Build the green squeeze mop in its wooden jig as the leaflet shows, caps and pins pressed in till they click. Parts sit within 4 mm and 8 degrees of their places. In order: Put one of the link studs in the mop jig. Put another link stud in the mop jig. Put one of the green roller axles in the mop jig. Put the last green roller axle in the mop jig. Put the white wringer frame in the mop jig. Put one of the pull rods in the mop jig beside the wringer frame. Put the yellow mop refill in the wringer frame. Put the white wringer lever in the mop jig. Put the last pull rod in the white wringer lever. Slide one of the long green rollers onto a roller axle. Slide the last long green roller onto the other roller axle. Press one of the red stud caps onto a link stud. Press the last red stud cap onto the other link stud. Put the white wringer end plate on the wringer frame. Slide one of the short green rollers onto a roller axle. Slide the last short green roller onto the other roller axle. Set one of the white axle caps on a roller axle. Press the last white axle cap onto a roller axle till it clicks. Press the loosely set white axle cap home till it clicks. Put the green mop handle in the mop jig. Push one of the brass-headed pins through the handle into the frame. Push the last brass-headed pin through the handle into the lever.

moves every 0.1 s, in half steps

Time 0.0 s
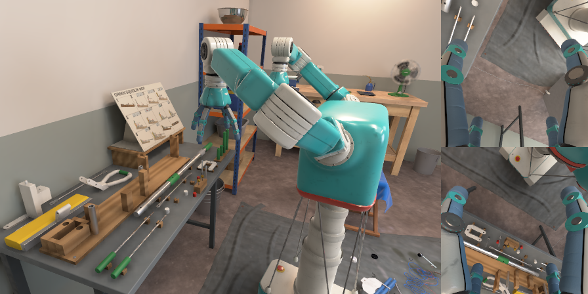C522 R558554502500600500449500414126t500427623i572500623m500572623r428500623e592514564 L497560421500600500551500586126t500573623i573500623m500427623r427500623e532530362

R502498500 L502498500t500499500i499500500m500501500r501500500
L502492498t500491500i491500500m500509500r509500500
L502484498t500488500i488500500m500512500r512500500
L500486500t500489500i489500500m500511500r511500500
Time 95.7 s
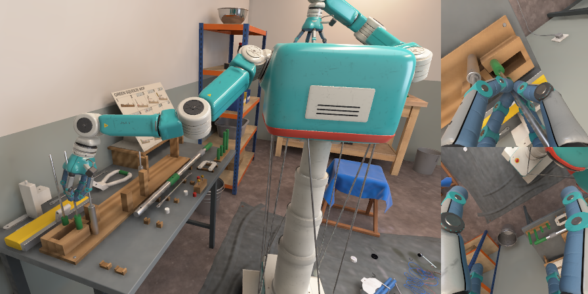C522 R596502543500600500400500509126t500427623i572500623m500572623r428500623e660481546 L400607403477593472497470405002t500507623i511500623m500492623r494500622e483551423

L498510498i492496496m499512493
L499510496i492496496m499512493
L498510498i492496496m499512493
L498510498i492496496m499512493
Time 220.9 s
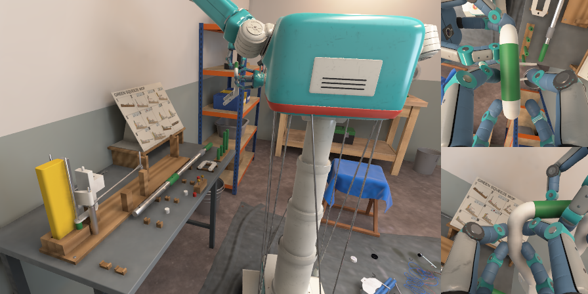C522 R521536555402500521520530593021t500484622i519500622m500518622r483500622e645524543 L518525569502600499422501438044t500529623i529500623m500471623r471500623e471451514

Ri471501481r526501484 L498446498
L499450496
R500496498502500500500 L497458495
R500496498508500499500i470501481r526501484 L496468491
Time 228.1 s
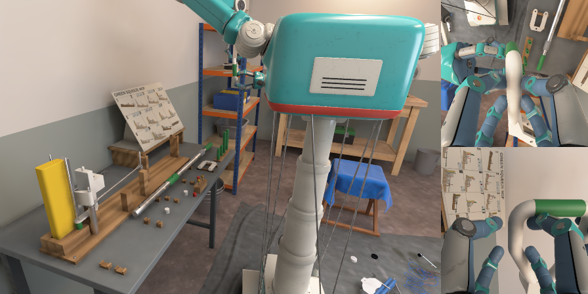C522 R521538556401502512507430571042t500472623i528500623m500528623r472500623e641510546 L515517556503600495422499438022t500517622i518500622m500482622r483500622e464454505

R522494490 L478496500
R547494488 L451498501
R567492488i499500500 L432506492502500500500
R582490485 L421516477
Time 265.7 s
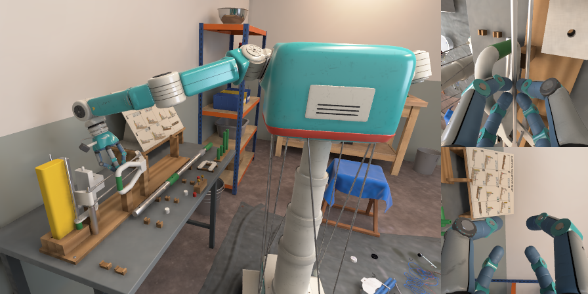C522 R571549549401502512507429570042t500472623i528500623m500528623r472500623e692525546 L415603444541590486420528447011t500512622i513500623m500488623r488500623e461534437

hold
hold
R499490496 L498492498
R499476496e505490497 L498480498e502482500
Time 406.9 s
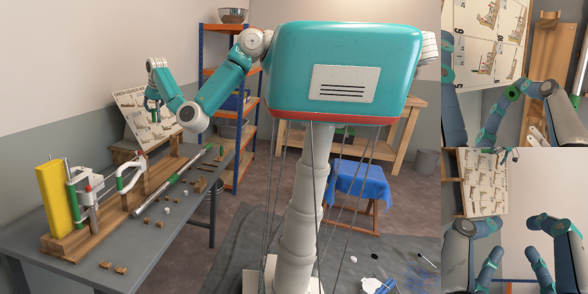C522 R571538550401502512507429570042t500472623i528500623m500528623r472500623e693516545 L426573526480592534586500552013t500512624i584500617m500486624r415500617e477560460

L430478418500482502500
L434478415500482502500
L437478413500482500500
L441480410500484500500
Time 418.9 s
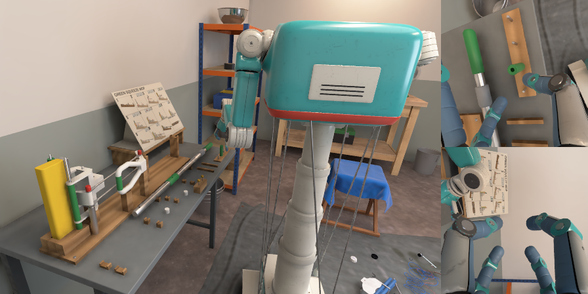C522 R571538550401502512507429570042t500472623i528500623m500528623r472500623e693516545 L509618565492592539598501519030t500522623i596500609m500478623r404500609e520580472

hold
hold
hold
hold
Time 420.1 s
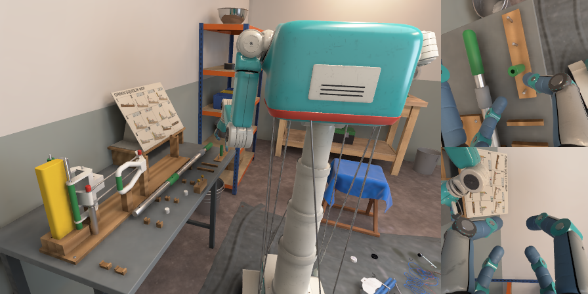C522 R571538550401502512507429570042t500472623i528500623m500528623r472500623e693516545 L509620566492592539598500519032t500523623i596500609m500478623r404500609e520580473

L492548521
L492548521500500500500
L493540515
L496528511
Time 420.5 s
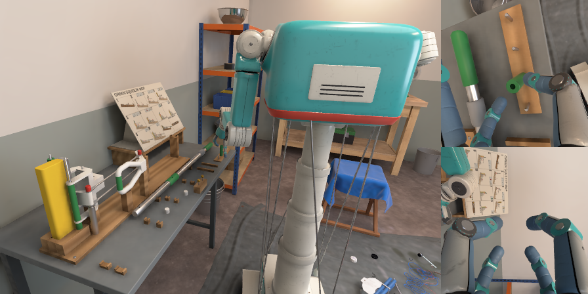C522 R571538550401502512507429570042t500472623i528500623m500528623r472500623e693516545 L508630570492592538598501519032t500523623i596500609m500477623r404500609e520580477

L499514506
hold
hold
hold
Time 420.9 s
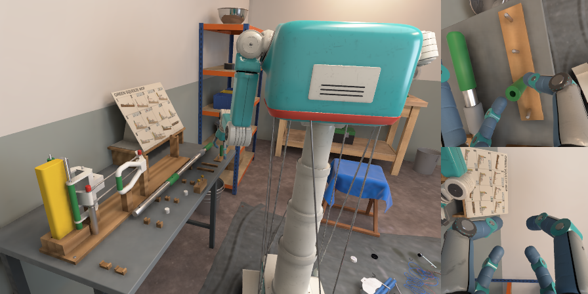C522 R571538550401502512507429570042t500472623i528500623m500528623r472500623e693515545 L508632571492592539598501519032t500523623i596500609m500477623r404500609e520580478

Lt500495500m500505500
hold
Lt500495500
Lt500495500m500505500
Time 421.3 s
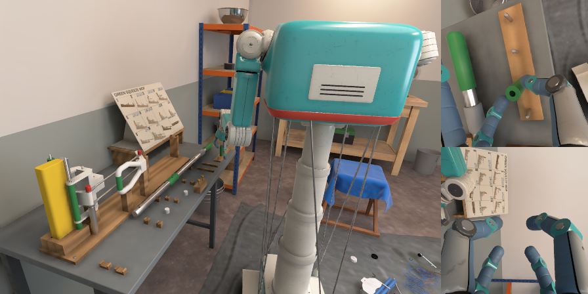C522 R571538550401502512507429570042t500472623i528500623m500528623r472500623e693516545 L508632571492592539598501519024t500518623i596500609m500481623r404500609e520580478

Lt500495500m500505500
Lt500495500m500505500
Lt500495500m500505500
Lt500495500m500505500
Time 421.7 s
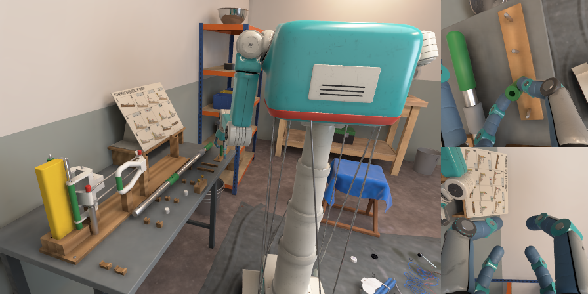C522 R571538550401502512507429570042t500472623i528500623m500528623r472500623e693516545 L508632571492592539598501519015t500513624i596500609m500485624r404500609e520580478

Lt500497498i499500501m500505497r501500501
L498498498t500497497i495500504m500507496r504500503
Lr505500504
Lt500496498i495500504m500505497r505500504
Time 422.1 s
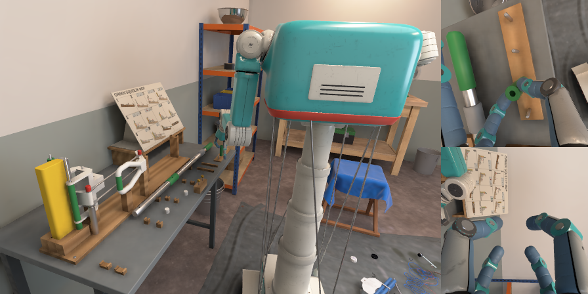C522 R571538550401502512507429570042t500472623i528500623m500528623r472500623e693516545 L508632571492592539598501519013t500513623i593500611m500487623r407500611e520580478

Li495500504r505500504
Li495500504r505500504
Li495500504r505500503
L498488498
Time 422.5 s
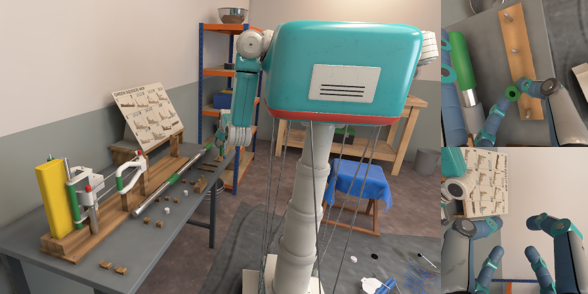C522 R571538550401502512507429570042t500472623i528500623m500528623r472500623e693516545 L508632571492592539598501519013t500513623i588500615m500486623r412500615e520580478

L498474498i499500501r502500501e490500510
L499458496i501500499r501500501
L499444496i502500498
L491432494i502500498
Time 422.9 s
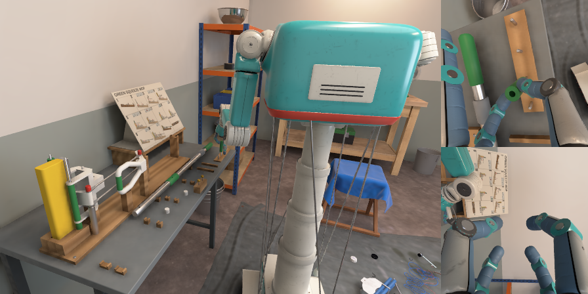C522 R571538550401502512507429570042t500472623i528500623m500528623r472500623e693516545 L508624571492592539598500519013t500513623i586500617m500486623r414500617e518580478

L477422490500496500500
L460422485500492500500
L443428479500488500500
L432432473500488500500
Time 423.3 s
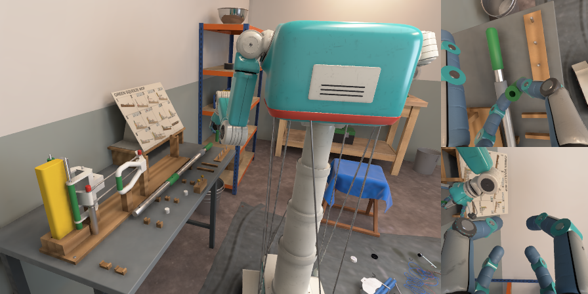C522 R571538550401502512507429570042t500472623i528500623m500528623r472500623e693516545 L499608568490592538597501524013t500513623i585500617m500486623r415500617e515580479

L428434471500486500500
L425436468500484500500e457492512
L421440463500484500500
L419446457500484500500
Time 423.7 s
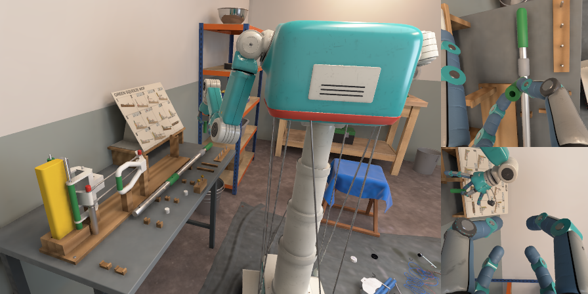C522 R571538550401502512507429570042t500472623i528500623m500528623r472500623e693516545 L483595562485592537594501535013t500513623i585500617m500486623r415500617e506578479

L418450450500482500500
L416454446500482500500
L415458442500482500500
L416460438500482500500
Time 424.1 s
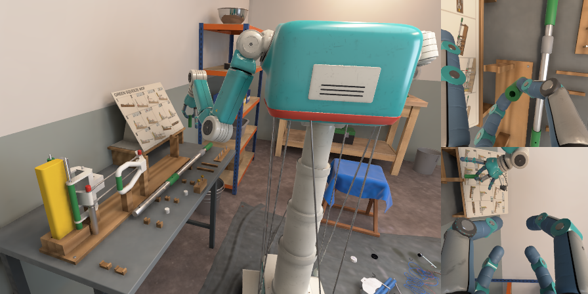C522 R571538550401502512507429570042t500472623i528500623m500528623r472500623e693516545 L464585551481592534588500548013t500513623i585500617m500486623r415500617e499575476

L418462436500482500500
L421466433500482500500e460480476
L424470429500482500500e446468451
L426472425500482500500e438454430
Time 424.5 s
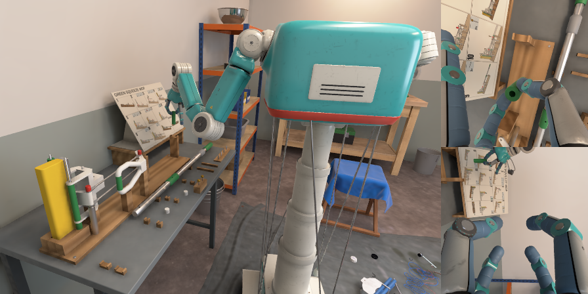C522 R571538550401502512507429570042t500472623i528500623m500528623r472500623e693516545 L447578536476592532581500559013t500513623i585500617m500486623r415500617e489570468

L427472421500484500500e443446422
L432472418500484500500e457444425
L434474417500484500500e469450435
L436476415500484500500e484464452
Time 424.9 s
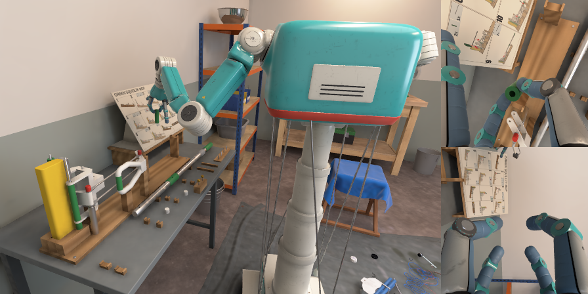C522 R571538550401502512507429570042t500472623i528500623m500528623r472500623e693516545 L431572519472592528572501569013t500513623i585500617m500486623r415500617e480558450

L439478412500484500500e494474464
L441480410500484500500e498478469
L446482407500484500500e500480469
L449482403500484502500
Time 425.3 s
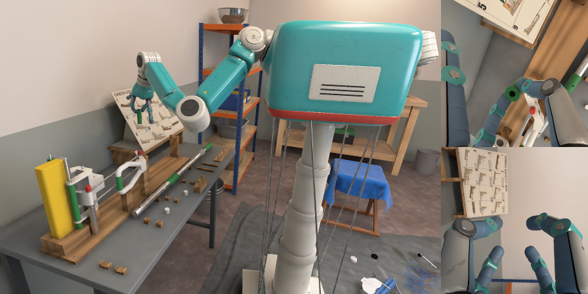C522 R571538550401502512507429570042t500472623i528500623m500528623r472500623e693516545 L419568499469592525563500577013t500513623i585500617m500486623r415500617e481553441

L451482402500484502500
L457482401500486500500
L462484397500486500500
L464484396500486500500
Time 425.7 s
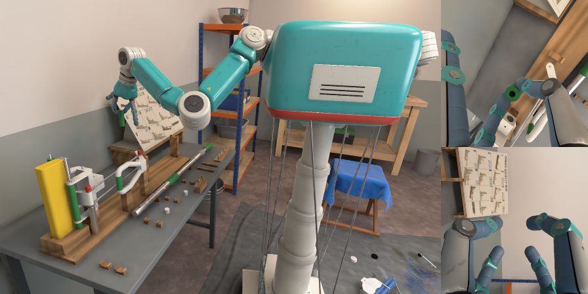C522 R571538550401502512507429570042t500472623i528500623m500528623r472500623e693516545 L409564477466592521554500584013t500513623i585500617m500486623r415500617e483548433

L468484397500486500500
L472486395500486500500
L475488394500486500500e506482481
L479488392498488500500e505484483
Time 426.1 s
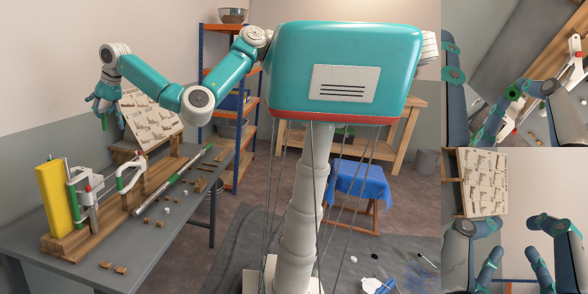C522 R571538550401502512507429570042t500472623i528500623m500528623r472500623e693516545 L403561455465592518545500589013t500513623i585500617m500486623r415500617e485543427

L483488391498488500500
L487488392500486502500
L494488391500486502500
L498488392500488500500t500496498m500504499
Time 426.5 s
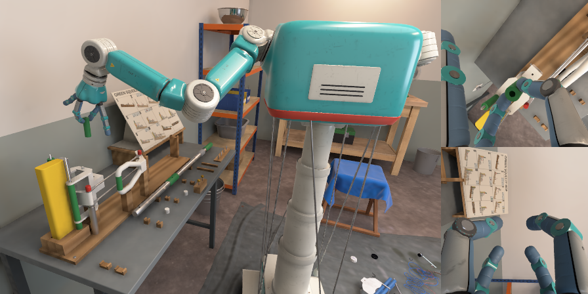C522 R571538550401502512507429570042t500472623i528500623m500528623r472500623e693516545 L401558431463592514536500593013t500513623i585500617m500486623r415500617e487538421

L499488394500490500500
L501490405498490500500
L501492419498490500500
L500492433500492500500t500496498m500506497
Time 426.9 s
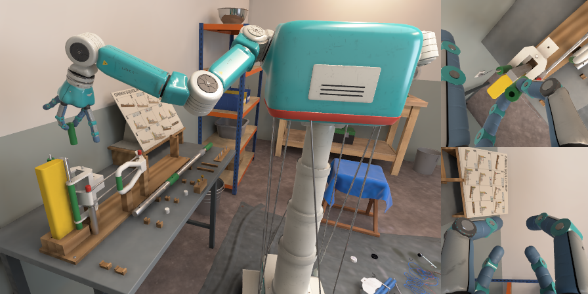C522 R571538550401502512507429570042t500472623i528500623m500528623r472500623e693516545 L402556411462592511529501596014t500512623i585500617m500486623r415500617e488532417

L500494447500494500500e493498503
L500498465e492508509
L499500486e497508506
hold
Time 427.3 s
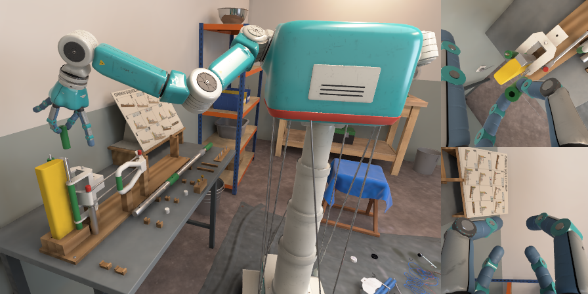C522 R571538550401502512507429570042t500472623i528500623m500528623r472500623e693516545 L402555403462592510527500596013t500512623i585500617m500486623r415500617e487531417

hold
hold
hold
hold
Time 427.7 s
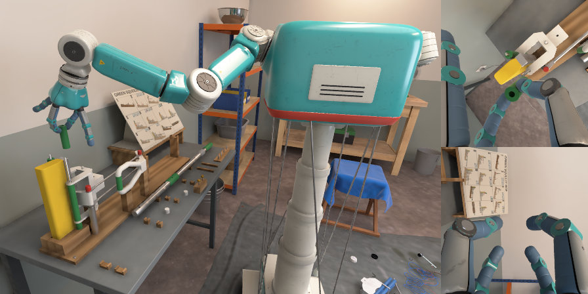C522 R571538550401502512507429570042t500472623i528500623m500528623r472500623e693516545 L402555403461592510527501596013t500512623i585500617m500486623r415500617e487531417

L499502496
L497502495
hold
hold
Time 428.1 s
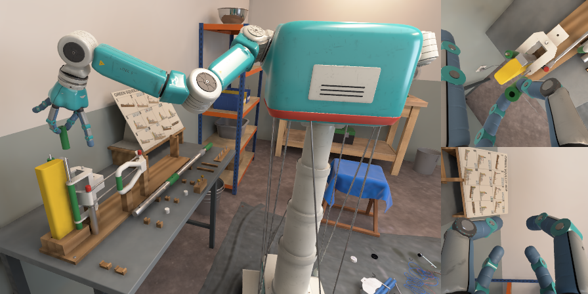C522 R571538550401502512507429570042t500472623i528500623m500528623r472500623e693516545 L402556403462592510527501596013t500512623i585500617m500486623r415500617e487531417

hold
L498502498
L496506497
L494510497
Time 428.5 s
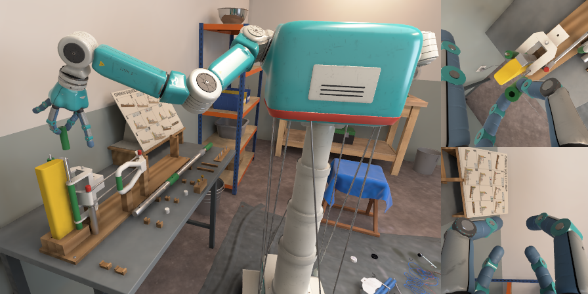C522 R571538550401502512507429570042t500472623i528500623m500528623r472500623e693516545 L402556403461592510527501596013t500512623i585500617m500486623r415500617e487531417

L494510499
L494510499
L494510497
L494510497
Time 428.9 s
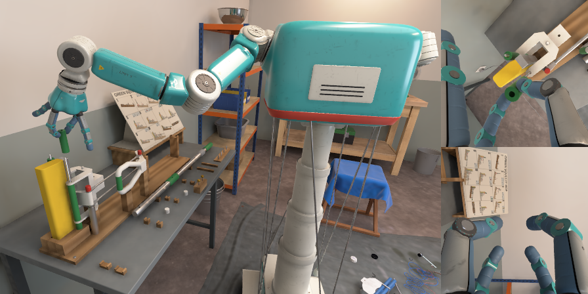C522 R571538550401502512507429570042t500472623i528500623m500528623r472500623e693516545 L401559404462592510527501596013t500512623i585500617m500486623r415500617e486532418

L492510497
L492510497
L494510497
L496510497
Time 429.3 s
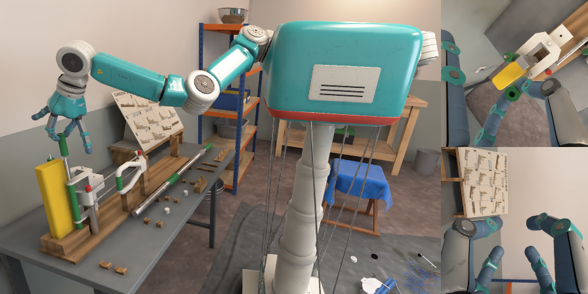C522 R571538550401502512507429570042t500472623i528500623m500528623r472500623e693516545 L400561404462592510527501596013t500512623i585500617m500486623r415500617e486533419

L498510498
L499510496
L499510496
L498510498
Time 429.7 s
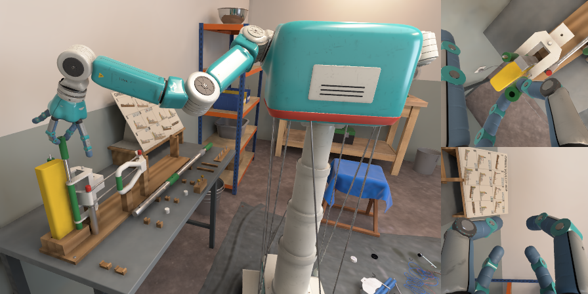C522 R571538550401502512507429570042t500472623i528500623m500528623r472500623e693516545 L400563404462592510527501596013t500512623i585500617m500486623r415500617e486534419

L498510498
hold
hold
hold
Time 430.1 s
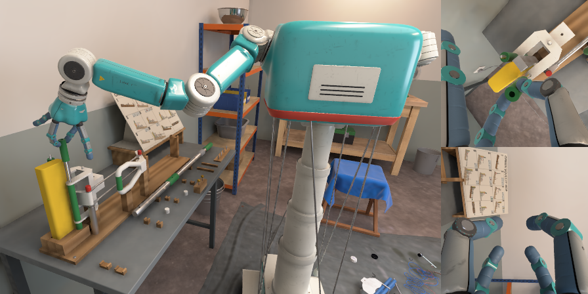C522 R571538550401502512507429570042t500472623i528500623m500528623r472500623e693516545 L400565404462592510527501596013t500512623i585500617m500486623r415500617e486534419

L498512498
L498528498
L498542498
L497548495
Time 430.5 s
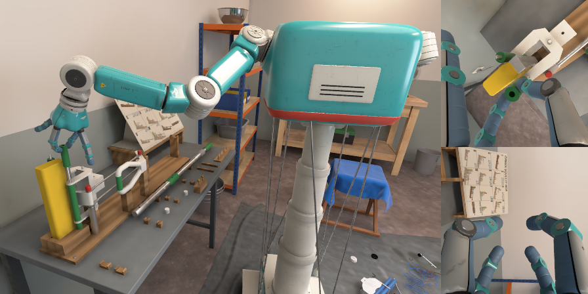C522 R571538550401502512507429570042t500472623i528500623m500528623r472500623e693516545 L400570404462592510527501596013t500512623i585500617m500486623r415500617e487537420

L499546496
L499540496
L498532498
L498524498
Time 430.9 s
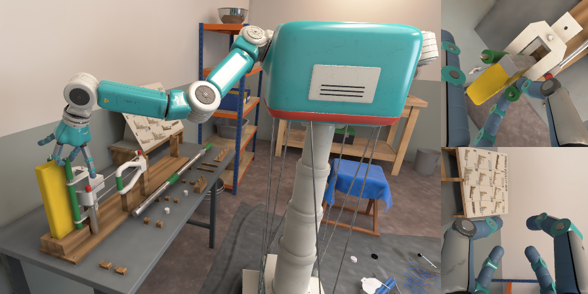C522 R571538550401502512507429570042t500472623i528500623m500528623r472500623e693516545 L400580404462592510527500596013t500512623i585500617m500486623r415500617e487540422

hold
hold
hold
hold
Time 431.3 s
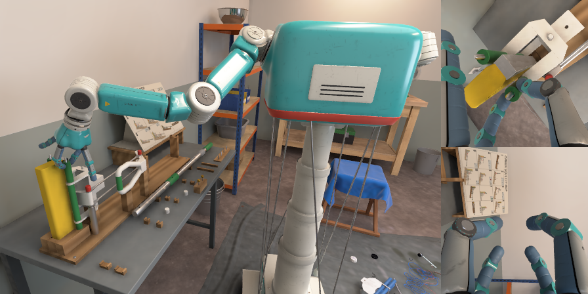C522 R571538550401502512507429570042t500472623i528500623m500528623r472500623e693516545 L400581404462592510527501596013t500512623i585500617m500486623r415500617e487540423

L498500498t500497499i504500497m500505498
Lt500499500i501500499m500502500
Lt500501500i501500500m500499500
Lt500502500m500498500
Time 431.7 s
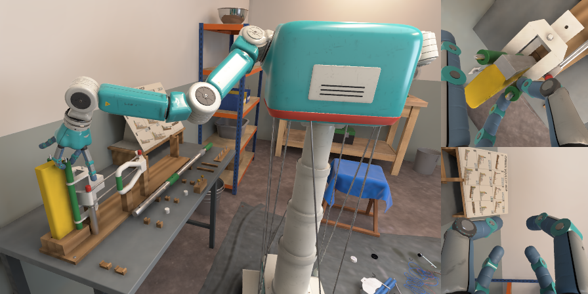C522 R571538550401502512507429570042t500472623i528500623m500528623r472500623e693516545 L400581404462592510527501596015t500513623i584500618m500485624r415500617e487540423

Lt500503499i501500499m500496499
Lt500504500m500495500
Lt500506500i506500496r495500496
Li509500494r492500494
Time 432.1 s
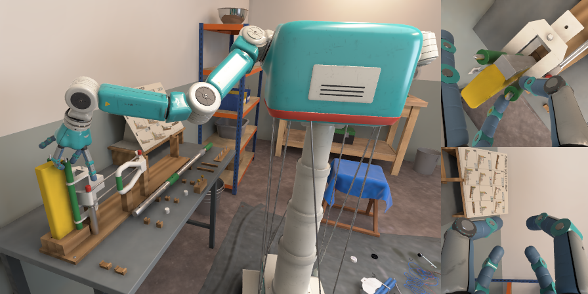C522 R571538550401502512507429570042t500472623i528500623m500528623r472500623e693516545 L400581404462592510527501596023t500518623i586500617m500481623r414500617e487540423

Li509500493r491500493
Lm500499500r493500494
Lr495500496
Li503500497
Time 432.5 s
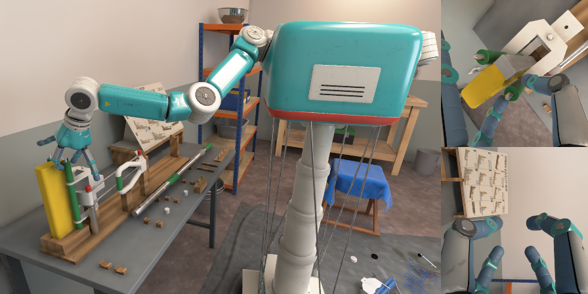C522 R571538550401502512507429570042t500472623i528500623m500528623r472500623e693516545 L400581404462592510527501596027t500520623i592500612m500480623r406500610e487541423

Li503500497
Li503500497
Li504500496
L499496496
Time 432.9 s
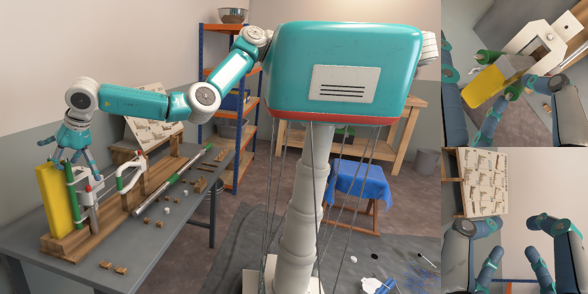C522 R571538550401502512507429570042t500472623i528500623m500528623r472500623e693516545 L400581404462592510527501596028t500520623i592500612m500480623r404500608e487540423

L505480495
L514464492
L518454491
L520452491
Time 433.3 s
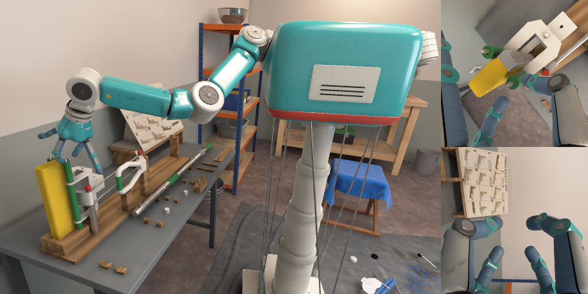C522 R571538550401502512507429570042t500472623i528500623m500528623r472500623e693516545 L403574403461592510527501596028t500520623i592500612m500480623r404500608e490539420

L516456491
L512464492
L507480495
hold
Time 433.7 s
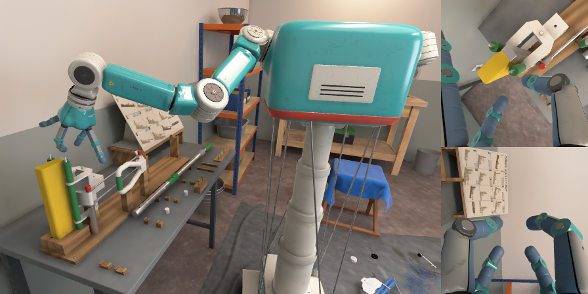C522 R571538550401502512507429570042t500472623i528500623m500528623r472500623e693516545 L406567402461592510527501596028t500520623i592500612m500479623r404500608e492537418

hold
hold
Lt500503501i503500497m500497501r501500501
Lt500515504i498500501m500485504r506500505
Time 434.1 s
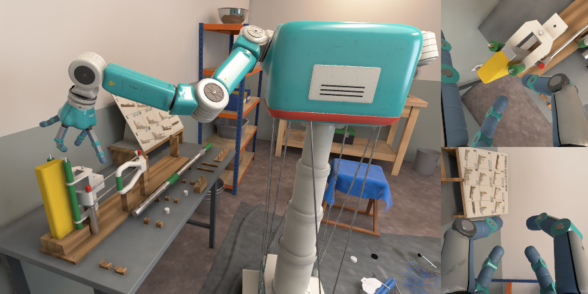C522 R571538550401502512507429570042t500472623i528500623m500528623r472500623e693516545 L406567402462592510527501596028t500521623i592500612m500479623r404500609e492537418

Lt500532505i489500507m500466504r515500510
Lt500541501i484500509m500455500r520500513
Lt500536497i485500507m500461496r518500510
Lt500524495i492500503
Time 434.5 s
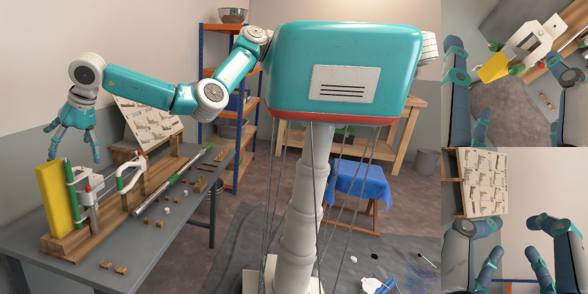C522 R571538550401502512507429570042t500472623i528500623m500528623r472500623e693516545 L406567402462592510527501596109t500561627i576500623m500439627r421500620e492537418

hold
hold
hold
L517508495502500498500t500490500i492500500m500508500r510500501
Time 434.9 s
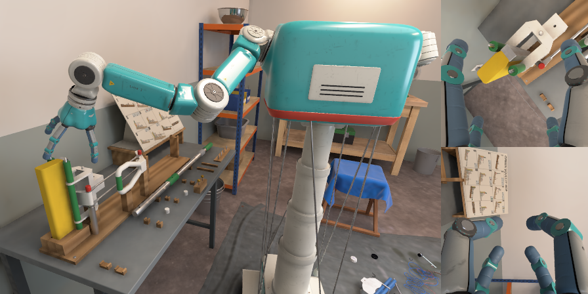C522 R571538550401502512507429570042t500472623i528500623m500528623r472500623e693516545 L406567402462592510527501596126t500573623i573500623m500428623r427500623e492537418

L540520495505500497500t500488500i488500500m500512500r513500501
L560534495507500497500t500489500i489500500r512500500
L574546495509502496500t500492499i490500499m500510499r510500499
L588566496511502494500t500494499i489500499m500510499r510500499e577552512
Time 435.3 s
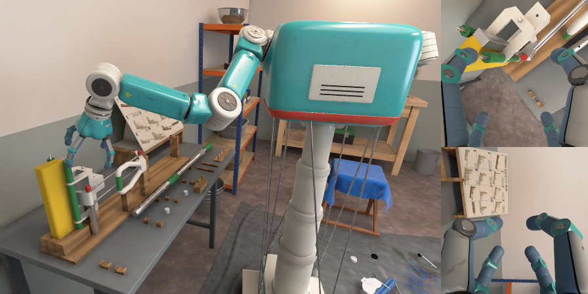C522 R571538550401502512507429570042t500472623i528500623m500528623r472500623e693516545 L419574402464592515527495596105t500559624i560500624m500441623r441500623e503544417

L594582497511502494500t500495500i489500500m500511500r511500500e583556521
L594592507511502494500t500495500i488500500m500512500r512500500
L590596521513502494500t500493500i488500500m500512500r512500500
L581594537514502492500t500492500i488500500m500512500r512500500
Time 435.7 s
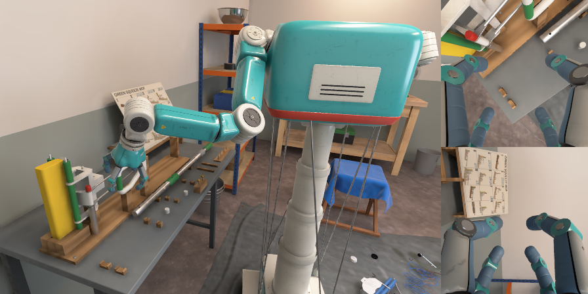C522 R571538550401502512507429570042t500472623i528500623m500528623r472500623e693516545 L439593405468592524528485595085t500552623i546500623m500454623r454500623e520555422

L569592553512502492500t500492500i488500500m500512500r512500500
L556588569511502494500t500492500i488500500m500512500r512500500
L546580580511500494500t500492500i488500500m500512500r512500500e539554574
L538572580511500494500t500488500i495500500m500505500r505500500e522560591
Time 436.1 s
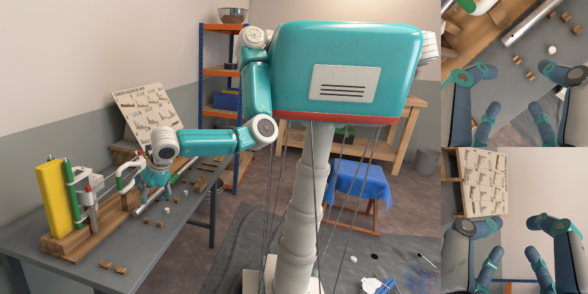C522 R571538550401502512507429570042t500472623i528500623m500528623r472500623e693516545 L453613420473591532528476593062t500543623i533500623m500467623r467500623e532565434

L531564573509502494500t500488500i495500500m500505500r505500500e514552590
L528554560507502493500t500488500i496500500m500503500r504500500e513538574
L522544549507500495500t500496499i491500498m500509498r509500498e511528563
L515534539505500497500t500486495i475500490m500525490r525500490e511520549
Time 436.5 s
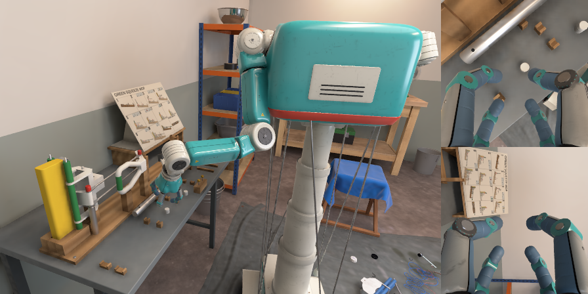C522 R571538550401502512507429570042t500472623i528500623m500528623r472500623e693516545 L459625435477589538528469591043t500530623i527500623m500473623r473500623e533573450

L511524528502500498500t500496499i495500499m500505499r505500499e512510533
L505512515502500498500t500485495i484500493m500515493r516500493
L502504502t500504503i513500505m500487505r487500505
hold
